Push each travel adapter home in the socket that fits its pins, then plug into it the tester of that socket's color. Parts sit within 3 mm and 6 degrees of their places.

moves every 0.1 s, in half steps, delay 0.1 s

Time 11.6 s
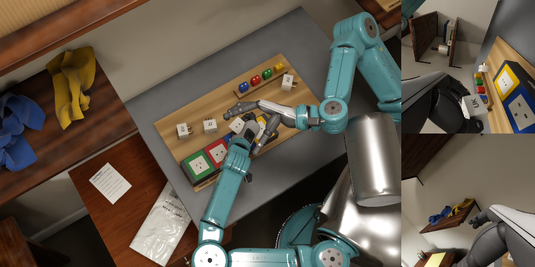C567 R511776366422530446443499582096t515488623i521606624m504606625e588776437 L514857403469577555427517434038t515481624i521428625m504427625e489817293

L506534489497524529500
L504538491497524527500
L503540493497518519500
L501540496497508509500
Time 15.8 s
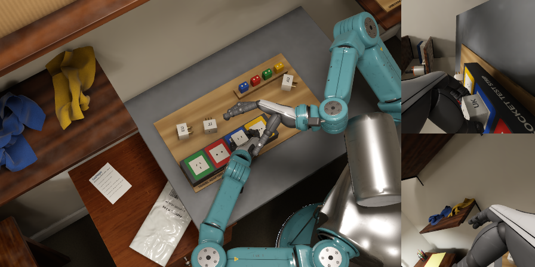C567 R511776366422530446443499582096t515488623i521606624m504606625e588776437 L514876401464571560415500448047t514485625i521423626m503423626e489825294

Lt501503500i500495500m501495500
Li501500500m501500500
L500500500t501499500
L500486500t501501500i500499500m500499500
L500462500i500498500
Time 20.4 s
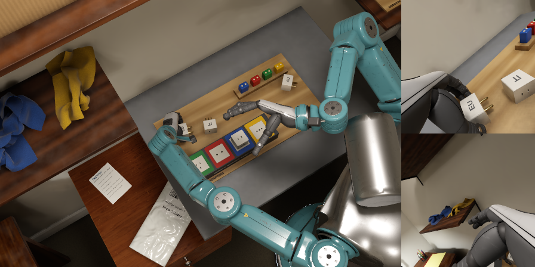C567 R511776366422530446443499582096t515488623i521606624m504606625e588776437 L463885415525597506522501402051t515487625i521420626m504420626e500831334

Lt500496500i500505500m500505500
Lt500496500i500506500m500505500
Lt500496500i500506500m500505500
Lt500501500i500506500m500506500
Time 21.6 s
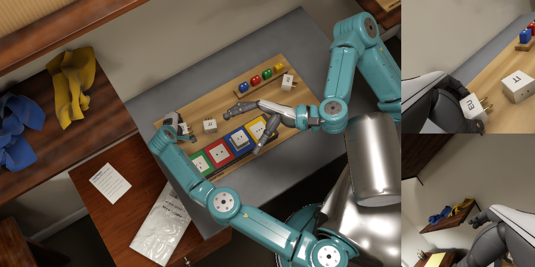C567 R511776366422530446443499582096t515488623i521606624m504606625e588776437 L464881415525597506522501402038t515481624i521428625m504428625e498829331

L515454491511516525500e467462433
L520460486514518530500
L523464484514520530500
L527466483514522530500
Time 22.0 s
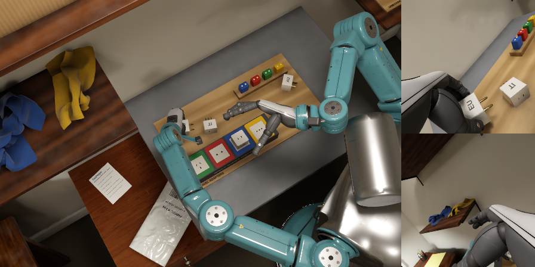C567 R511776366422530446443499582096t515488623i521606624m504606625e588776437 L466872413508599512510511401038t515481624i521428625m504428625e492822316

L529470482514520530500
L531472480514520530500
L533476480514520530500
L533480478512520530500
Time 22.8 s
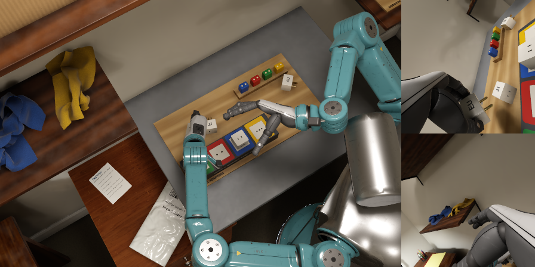C567 R511776366422530446443499582096t515488623i521606624m504606625e588776437 L478862405470589533474526407038t515481624i521428625m504428625e489814294

L534492476512520532500
L534496476514520532500
L534500476514520530500
L532504476512520530500
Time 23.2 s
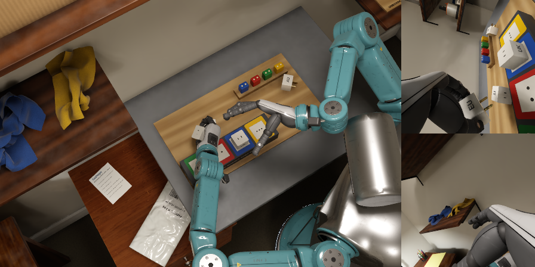C567 R511776366422530446443499582096t515488623i521606624m504606625e588776437 L484860400457577547455526415038t515481624i521428625m504428625e490818286

L530506476512520532500
L528508477514520532500
L527510479514520530500
L525512481512520530500
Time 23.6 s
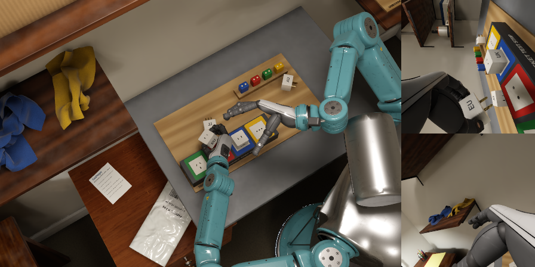C567 R511776366422530446443499582096t515488623i521606624m504606625e588776437 L490861396449561560438521425038t515481624i521428625m504428625e491825278

L523514482512520530500
L521520482514520530500
L520522484514520532500
L516524487514520532500
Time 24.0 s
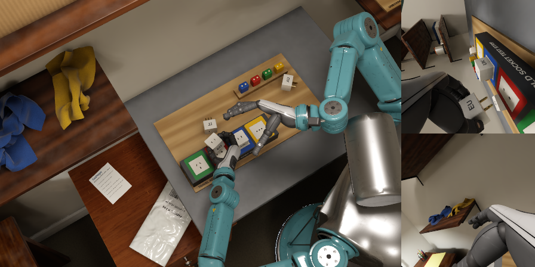C567 R511776366422530446443499582096t515488623i521606624m504606625e588776437 L495864392446543572424512436038t515481624i521428625m504428625e493832272

L512524488512518530500
L506528491508514523500
L505526495506510513500
L502518500503504506500
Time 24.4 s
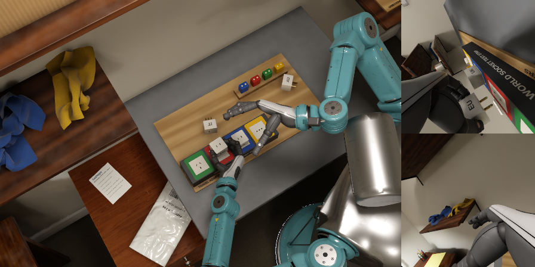C567 R511776366422530446443499582096t515488623i521606624m504606625e588776437 L497868390449527581416501447038t515481624i521428625m504428625e495838269

L500506500
hold
hold
L500502498500502500500
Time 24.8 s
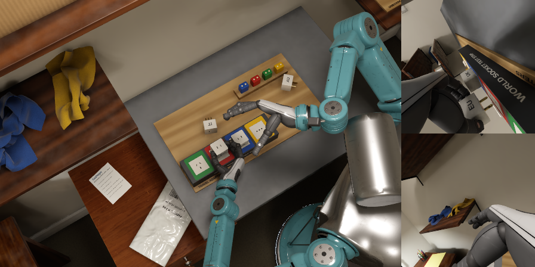C567 R511776366422530446443499582096t515488623i521606624m504606625e588776437 L498870390449526582415500447038t515481624i521428625m504428625e496839269

L500504498498504502500
L500506498
L502506500
L502506500
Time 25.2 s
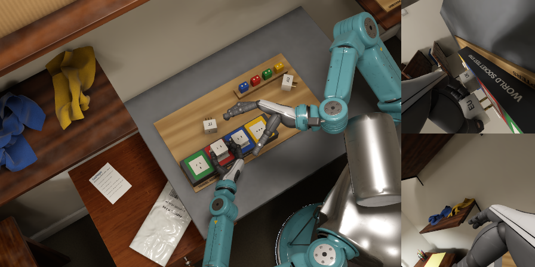C567 R511776366422530446443499582096t515488623i521606624m504606625e588776437 L498871390450526583414499449038t515481624i521428625m504428625e496839269

L500506500
L500508500
L500510500
hold
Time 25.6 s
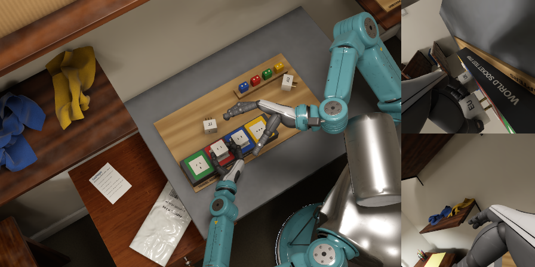C567 R511776366422530446443499582096t515488623i521606624m504606625e588776437 L498872390450526583414499449038t515481624i521428625m504428625e496840269

hold
hold
L500510500500500498500
L500516500
L500522500500500498500
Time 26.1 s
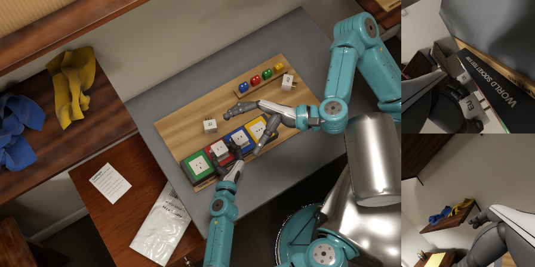C567 R511776366422530446443499582096t515488623i521606624m504606625e588776437 L498873390451526583414500449038t513481624i520428625m504427626e496841269

L498524500499500496500
L498520500
hold
hold
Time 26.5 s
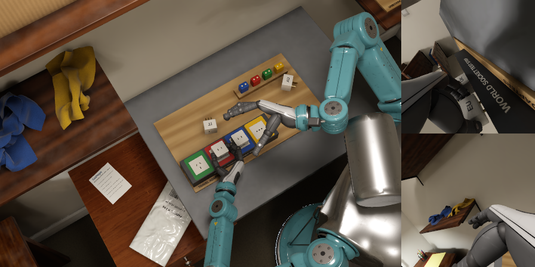C567 R511776366422530446443499582096t515488623i521606624m504606625e588776437 L498875390451526583414501449038t512481624i520428625m504427626e497843269

hold
L498504500t503486498i500509499m500505499
L498498500t499500500i500501500m500501500
L500498500t500501500i500499500m500499500
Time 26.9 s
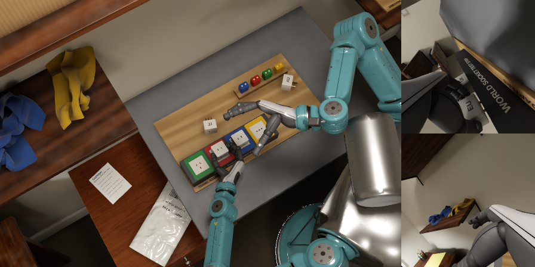C567 R511776366422530446443499582096t515488623i521606624m504606625e588776437 L498875390451526583414501449040t512482624i520428626m503427626e496842269

Lt500501500i500499500m500498500
Lt500501500i500498500m500498500
L500496500t500502500i500497500m500497500
L500480502491500496500t501506500i500493500m500494500
L500464502482500491500t502505500
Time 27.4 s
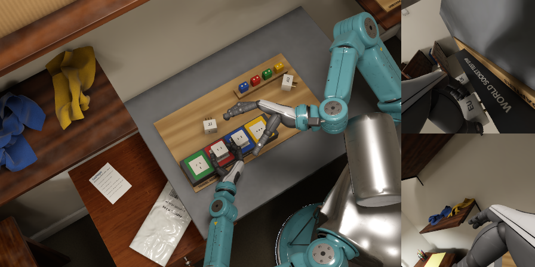C567 R511776366422530446443499582096t515488623i521606624m504606625e588776437 L498875390451527583414501449046t512484624i520424626m503423626e495839270

L500452502480500489500t502502500i501496500m501497499
L498454502478496490500
L498466502478488490500t501499500
L501480504478478490500
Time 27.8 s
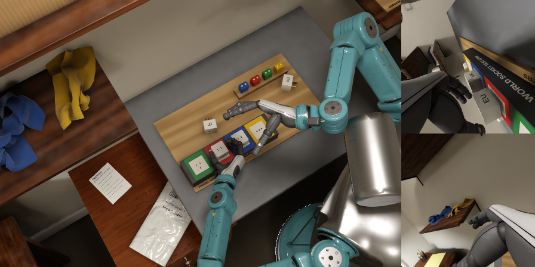C567 R511776366422530446443499582096t515488623i521606624m504606625e588776437 L498866390452543577415499447053t514488624i521419626m504419625e492818275

L503490504479472487500
L501494504479472486500
L501496506481472485500
L501496506481472485500
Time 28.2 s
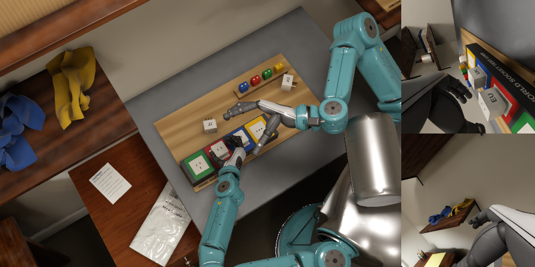C567 R511776366422530446443499582096t515488623i521606624m504606625e588776437 L498865390444558559426498432053t515487624i521419626m504419625e491811281

L503496504483472485500
L501496504483474485500
L501498504483474483500
L499496506485472482500
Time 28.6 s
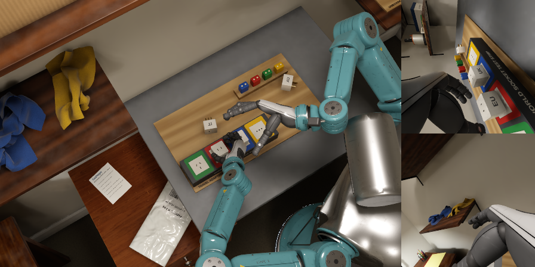C567 R511776366422530446443499582096t515488623i521606624m504606625e588776437 L498865390441571539441496420053t515487624i521419626m504419625e491806288

L499496504486472480500
L499498504486472480500
L496498501488472480500
L495498497488472480500
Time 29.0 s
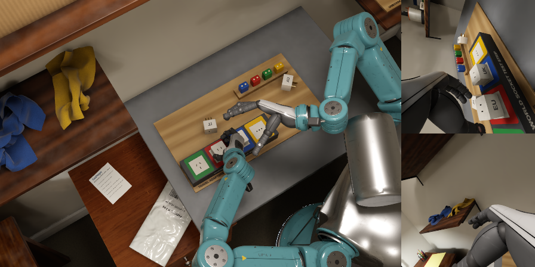C567 R511776366422530446443499582096t515488623i521606624m504606625e588776437 L498865390446582520458494410053t515487624i521419626m504419625e492803294

L490498488490472477500
L486498480490474477500
L484500477492472479500e502492487
L486504478492474479500e502492489
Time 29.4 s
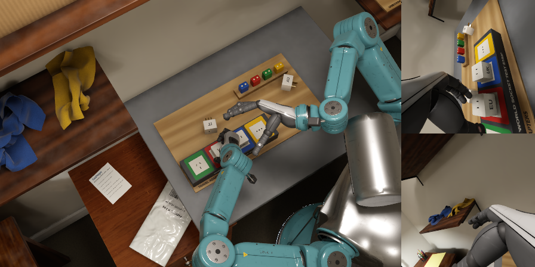C567 R511776366422530446443499582096t515488623i521606624m504606625e588776437 L496865387458591504475492403053t515487624i521419626m504419625e492801294

L491516485496484487500
L495524495
L498526500
L500532498
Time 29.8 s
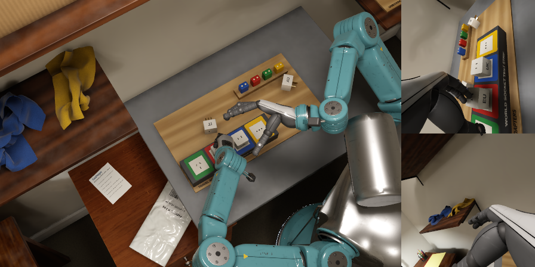C567 R511776366422530446443499582096t515488623i521606624m504606625e588776437 L495867385465594498484492402052t515487624i521420625m504419625e492802293

L499540496
L497546494
L497546492i502495501
L495532495
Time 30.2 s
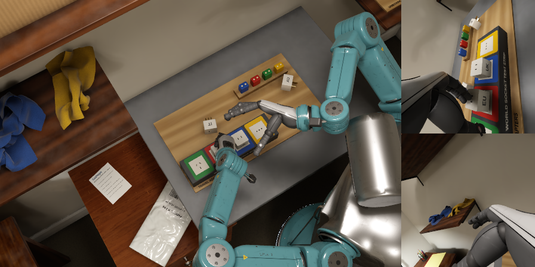C567 R511776366422530446443499582096t515488623i521606624m504606625e588776437 L495869385465594501484495401050t515487624i519424624m504419625e491804293

L495504493i503492502
L495478495i503491502
L498474498i504493501
Li501499500
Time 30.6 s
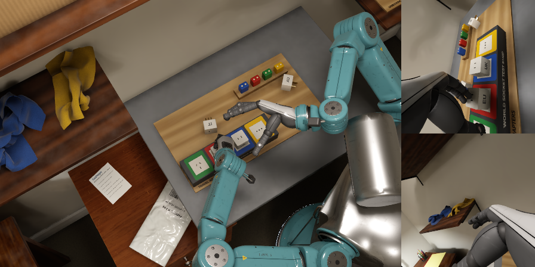C567 R510776366422530446443499582096t515488623i521606624m504606625e588776437 L494866384465594499484493402054t515487624i521416626m504419625e492802293

Li500503499
hold
Li499503500
hold
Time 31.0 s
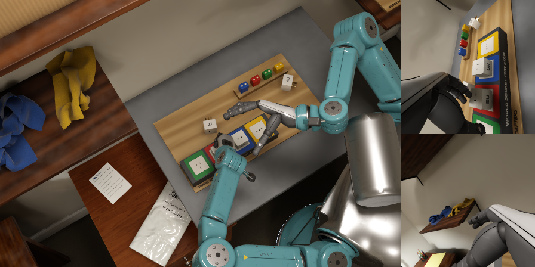C567 R511776366422530446443499582096t515488623i521606624m504606625e588776437 L495865384465594498484492402053t515487624i522418625m504419625e492801293

L500496500t500503500i499498500m500497500e502492500
L498480502502496498500e506482499
L498464502504492497500e508478497
L499464504507482495500e505486495
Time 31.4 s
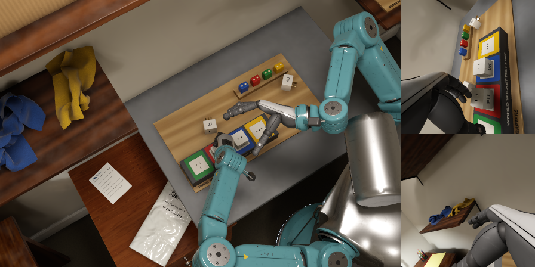C567 R511776366422530446443499582096t515488623i521606624m504606625e588777437 L495863384466594498486492401057t515489624i521417625m504417625e493799293

L497472509512472490500
L496484511514468487500
L494488513514468487500
L495490515514466489500
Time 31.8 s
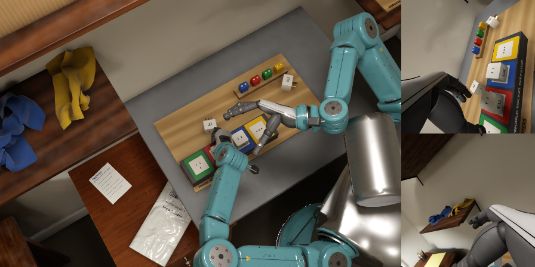C567 R511776366422530446443499582096t515488623i521606624m504606625e588776437 L494857386473596499505501400058t515490624i521417625m504417625e493798292

L495492517514466489500
L496494521516468489500
L494496523516468487500
L494500523514466487500
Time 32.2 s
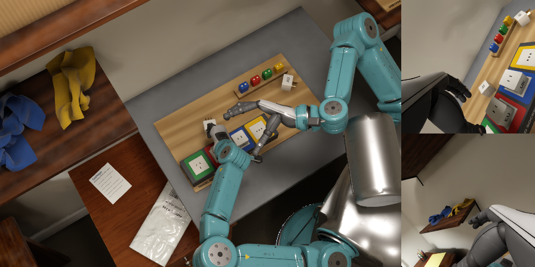C567 R511776366422530446443499582096t515488623i521606624m504606625e588776437 L493856390480598504529510405058t515490624i521417625m504417625e492800295

L494502523514466489500
L494504525514468489500e499506527
L493506528514468489500e501506526
L493508528514466489500e499510529
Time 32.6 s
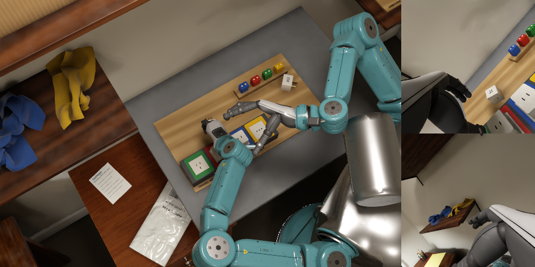C567 R511776366422530446443499582096t515488623i521606624m504606625e588776437 L492856396487599510552516416058t515490624i521417625m504417625e492801300

L495510527516466487500e499514531
L493510528516466487500
L495512527514468489500
L495514527514468489500
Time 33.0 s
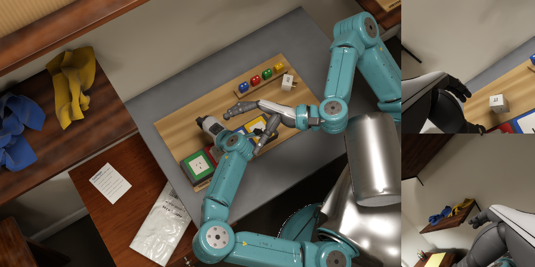C567 R511776366422530446443499582096t515488623i521606624m504606625e588776437 L491858402493598519572518433058t515490624i521417625m504417625e492804307

L493514528514466489500
L492516526514466489500
L497516527516468489500
L496518525516468489500
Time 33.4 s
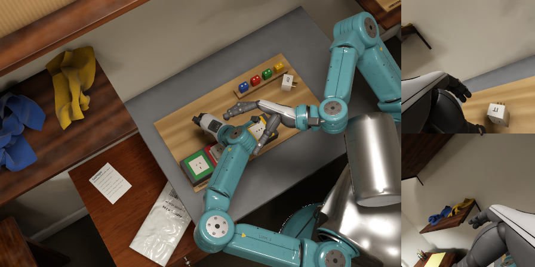C567 R511776366422530446443499582096t515488623i521606624m504606625e588776437 L490861408495596527587518454058t515490624i521417625m504417625e493809314

L494520523514466487500e506520531
L496518521514466487500e508516533
L497520519514468489500e508520531
L497518517514468489500e507522527
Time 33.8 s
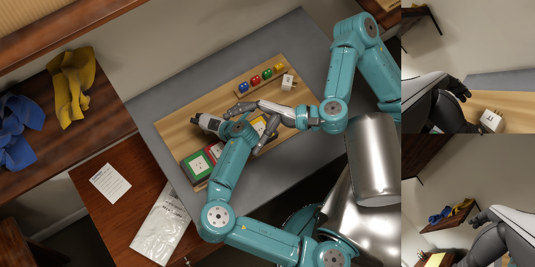C567 R511776366422530446443499582096t515488623i521606624m504606625e588776437 L489865413496593536597513478058t515490624i521417625m504417625e494814321

L497520517514468489500e509524529
L499520514514466489500e511522528
L498522511514466489500
L499522506514470489500
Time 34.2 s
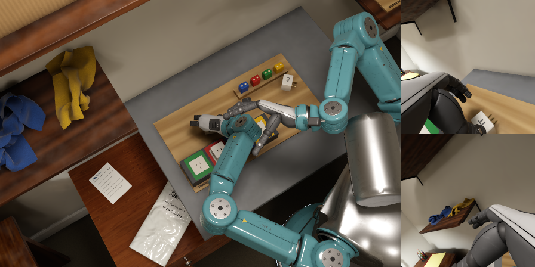C567 R511776366422530446443499582096t515488623i521606624m504606625e588776437 L489869416493589545600506503058t515490624i521417625m504417625e496819327

L499522506512474490500
L498514502507484495500
L500506500
L502500500500500500500
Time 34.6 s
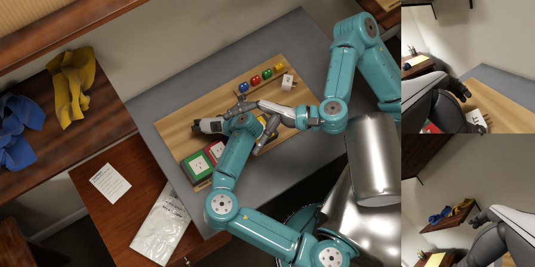C567 R511776366422530446443499582096t515488623i521606624m504606625e588776437 L488872418491586550598500518058t515490624i521417625m504417625e497822329

hold
hold
hold
L498522500
L498544500498500500500
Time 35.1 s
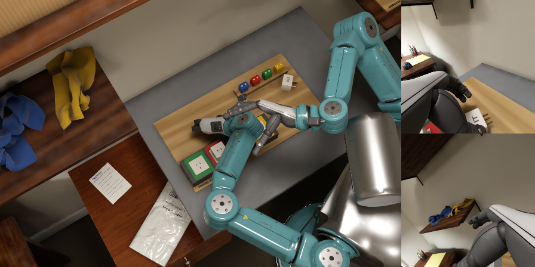C567 R511776366422530446443499582096t515488623i521606624m504606625e588776437 L488874418491586550598499518058t515490624i521417625m504417625e497823329

L500554500e503522506
L500546500
L500536498
L500526498
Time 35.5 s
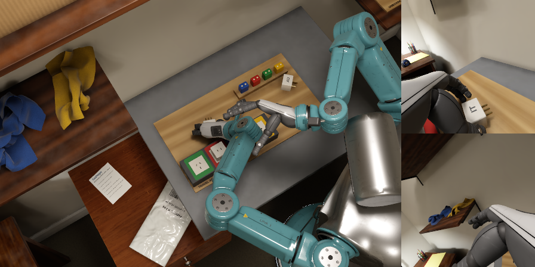C567 R511776366422530446443499582096t515488623i521606624m504606625e588776437 L488883418491587549598500518058t515490624i521417625m504417625e498828330

L500514500
hold
L500500500
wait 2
Lt501494500i500505500m500505500
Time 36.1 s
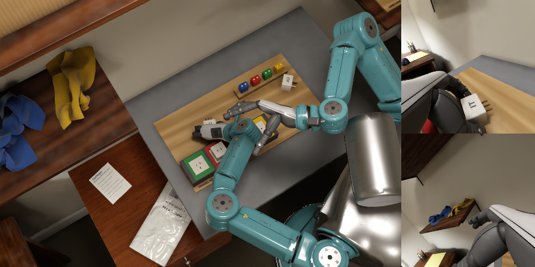C567 R511776366422530446443499582096t515488623i521606624m504606625e588776437 L488885417491587549598500518058t515490624i521417625m504417625e498829330

hold
Li500505500m500505500
Lt500496500i500505500m500505500
Lt500496500i500505500m500505500
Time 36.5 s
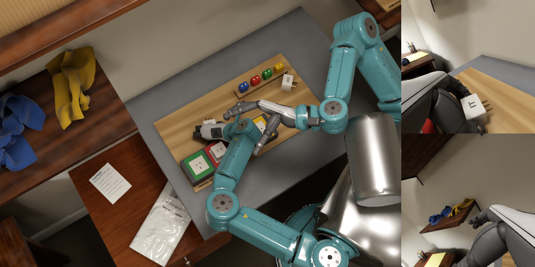C567 R511776366422530446443499582096t515488623i521606624m504606625e588776437 L488885417491587549598500518047t515484624i521423625m504422625e498829330

Li500505500m500505500
Lt500496500i500505500m500504500
Li500502500m500501500
Lt501486498i500507499m500503499
Lt502476494i500513497m500506498
L498486502t502474493i500516496m500508498
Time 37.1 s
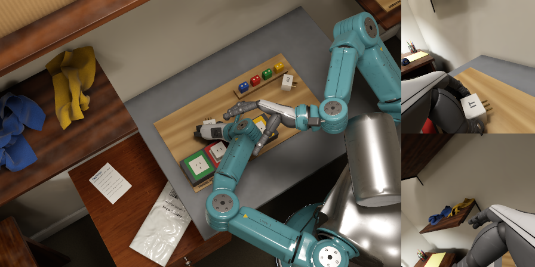C567 R511776366422530446443499582096t515488623i521606624m504606625e588776437 L488885417491587549598500518040t515481624i521427625m504426625e498829330

L497462507t502474493i499518495m500510497
L497444515499504504500m500511497
L496438525496512511500e507460515
L496440533493520518500
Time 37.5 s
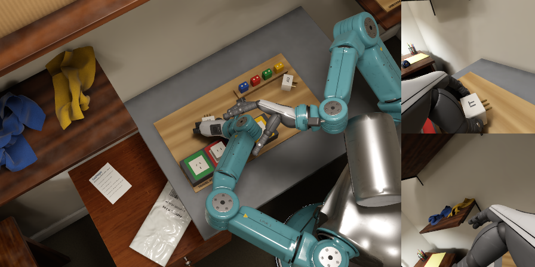C567 R511776366422530446443499582096t515488623i521606624m504606625e588776437 L487877419490587549599502516038t516480624i520427625m504427625e498823332

L496450535492524522500
L496458533491526526500
L496460535491528526500
L496460535491528526500
